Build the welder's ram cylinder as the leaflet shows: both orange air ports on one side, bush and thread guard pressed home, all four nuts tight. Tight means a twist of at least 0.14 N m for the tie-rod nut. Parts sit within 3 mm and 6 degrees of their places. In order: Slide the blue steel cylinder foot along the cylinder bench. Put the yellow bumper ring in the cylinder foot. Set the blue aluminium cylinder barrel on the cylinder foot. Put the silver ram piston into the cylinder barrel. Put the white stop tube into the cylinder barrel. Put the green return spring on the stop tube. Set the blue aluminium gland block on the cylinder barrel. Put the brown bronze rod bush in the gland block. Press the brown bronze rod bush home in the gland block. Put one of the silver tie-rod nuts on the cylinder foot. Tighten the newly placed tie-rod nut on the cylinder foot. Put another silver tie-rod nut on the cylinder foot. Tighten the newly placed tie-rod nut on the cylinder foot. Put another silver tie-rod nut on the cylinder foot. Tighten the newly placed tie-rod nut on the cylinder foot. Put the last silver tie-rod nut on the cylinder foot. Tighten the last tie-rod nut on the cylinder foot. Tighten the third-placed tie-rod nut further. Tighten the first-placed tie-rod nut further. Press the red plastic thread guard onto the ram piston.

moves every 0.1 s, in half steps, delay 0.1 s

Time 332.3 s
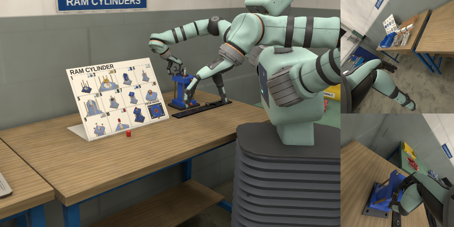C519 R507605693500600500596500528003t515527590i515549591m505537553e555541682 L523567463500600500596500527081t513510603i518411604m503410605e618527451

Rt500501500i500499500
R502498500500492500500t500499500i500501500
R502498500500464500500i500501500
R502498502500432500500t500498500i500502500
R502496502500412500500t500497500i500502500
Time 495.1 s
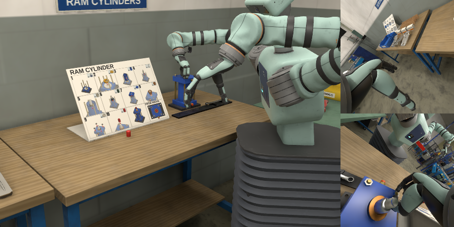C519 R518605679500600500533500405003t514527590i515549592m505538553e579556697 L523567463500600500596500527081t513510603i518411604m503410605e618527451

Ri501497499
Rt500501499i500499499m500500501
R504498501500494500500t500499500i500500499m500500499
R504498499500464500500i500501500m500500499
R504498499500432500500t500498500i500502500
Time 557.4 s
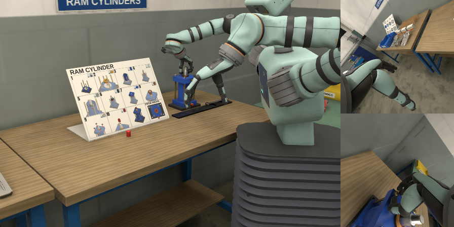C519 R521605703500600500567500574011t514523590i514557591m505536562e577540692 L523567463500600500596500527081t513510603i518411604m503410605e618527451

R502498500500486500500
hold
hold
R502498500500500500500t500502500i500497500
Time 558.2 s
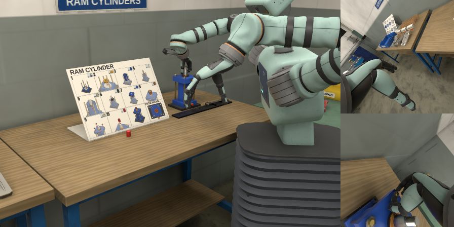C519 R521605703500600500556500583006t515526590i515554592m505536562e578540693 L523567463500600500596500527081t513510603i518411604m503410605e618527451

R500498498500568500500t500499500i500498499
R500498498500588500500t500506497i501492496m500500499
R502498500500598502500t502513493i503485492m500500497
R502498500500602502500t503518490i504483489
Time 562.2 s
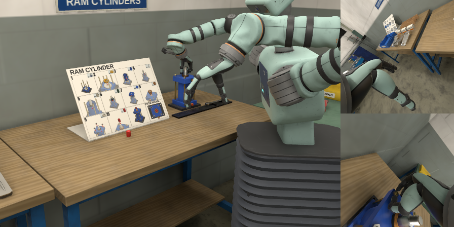C519 R520605703500600500574500567004t515527589i515551589m505537560e574540692 L523567463500600500596500527081t513510603i518411604m503410605e618527451

Ri499504502m500500502
R504496499t500495502i499505503
Rt500500501i500499501
Rt500504500i501496500
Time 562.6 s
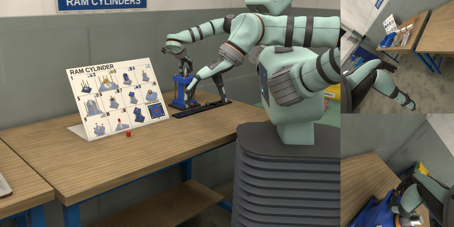C519 R521605703500600500575500567009t515524591i515555592m505537562e574540692 L523567463500600500596500527081t513510603i518411604m503410605e618527451

R502498500500502500500i501495500
Rt500504500i500499500
Rt500502499i500496498
Rt501509495i502489493m500500498
R502498500500504500500t502516490i504482488m500500497
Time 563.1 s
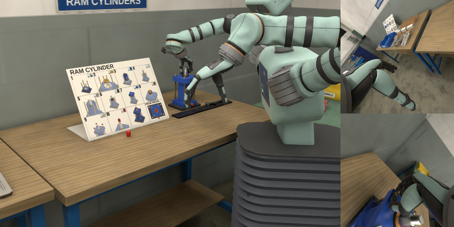C519 R521605703500600500575500566005t515527591i515553592m505537562e574540692 L523567463500600500596500527081t513510603i518411604m503410605e618527451

R502498498500512500500t502518489i504480487
R500498498500522500500m500500497
R502498498500528500500t503518489m500500497
R502498498500532500500
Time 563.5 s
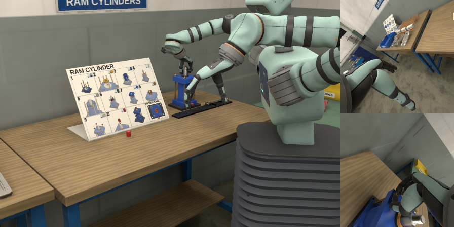C519 R521605703500600500582500557004t513528590i515553592m505537559e571540691 L523567463500600500596500527081t513510603i518411604m503410605e618527451

R502498498500534500500m500500497
R501498496500534502500
R501498496500534502500
R501498494500532500500t506519489m500500498
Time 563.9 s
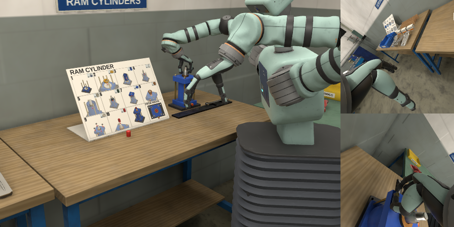C519 R520605704500600500594500535005t511527590i516553592m505537555e568541690 L523567463500600500596500527081t513510603i518411604m503410605e618527451

R501498494500530500500
R501498492500528500500
R503498492500518500500t508519489m500501499
hold
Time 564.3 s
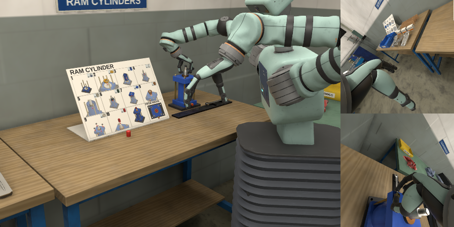C519 R520605704500600500599500515004t510527590i516552592m505537554e567542689 L523567464500600499596500527081t513510603i518411604m503410605e618527451

hold
R503496490t506515492i501484491
R501494490500500500500t502505498i500494498
R501494492t499499500i499500500
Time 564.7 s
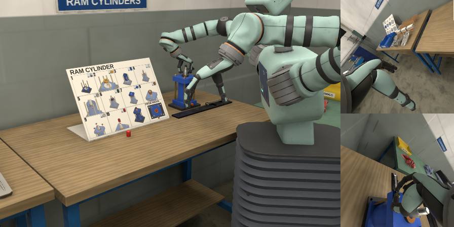C519 R520605704500600500599500514005t512527590i518552592m505538553e566542689 L523567464500600500596500527081t513510603i518411604m503410605e618527451

Rt499498500i499501500
Rt499497500i499502499
hold
Rt500499500
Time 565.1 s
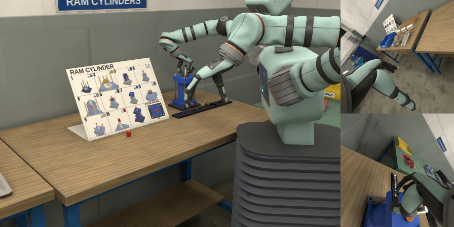C519 R520605703500600500599500514009t510525590i516556593m505538553e566542689 L523567463500600500596500527081t513510603i518411604m503410605e618527451

Rm500499501
Rt502500500i499500500m500499504
Rt503500500m500499506
R504496499500498500500i499500500m500499506
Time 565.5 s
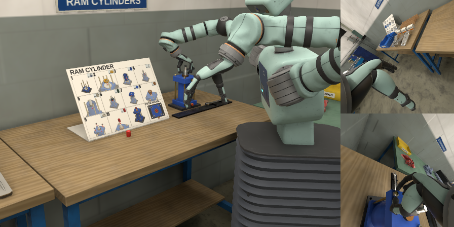C519 R520605703500600500599500514009t512524590i515555592m505536556e566542689 L523567463500600500596500527081t513510603i518411604m503410605e618527451

R502498500500490500500t502500500m500500505
R502498500500484502500
R502498498t501500500m500501502
R502498498500496500500
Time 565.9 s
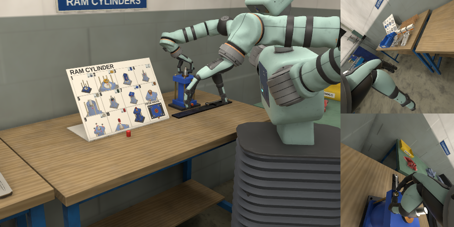C519 R520605703499600500598501521009t514524590i515555592m505536561e567542690 L523567463500600500596500527081t513510603i518411604m503410605e618527451

Rm500500501
hold
Rt501502500i500497500
Rt501505500i500495500
R502498500500502500500i500495500
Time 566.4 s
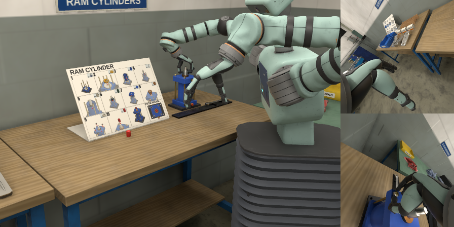C519 R520605703500600500598500522006t514526590i515553592m505537562e567542690 L523567463500600500596500527081t513510603i518411604m503410605e618527451

Ri500495500
Rt500497500i501495500
Rt500501498i501496498
R502498500500504500500t501509495i502490494m500500498
R500500500500512500500t502518490i503485489m500500497
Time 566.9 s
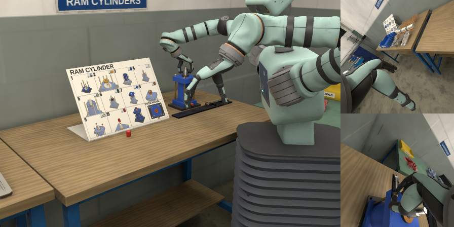C519 R521605703500600500598500521004t515527590i516549592m505536562e567542690 L523567463500600500596500527081t513510603i518411604m503410605e618527451

R500500500500522500500t502518490i503484488
R500500500500528500500t503519490i504482488m500500497
R500500500500532500500m500500497
R500500500500534500500
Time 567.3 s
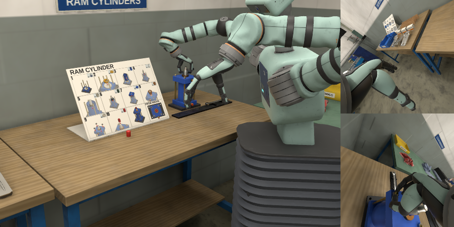C519 R520605703500600500600500504002t515528590i516549592m505537559e565543689 L523567463500600500596500527081t513510603i518411604m503410605e618527451

R502500500500534502500t503519489i504481487m500500497
R502500500500532500500
R500500500500532500500
R502500500500530500500m500500498
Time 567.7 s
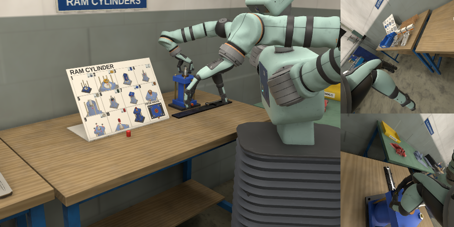C519 R520605703500600500598500479002t514528590i515550592m505537555e565545689 L523567463500600500596500527081t513510603i518411604m503410605e618527451

R502500500500526500500
R500500500500516500500
Rm500501499
hold
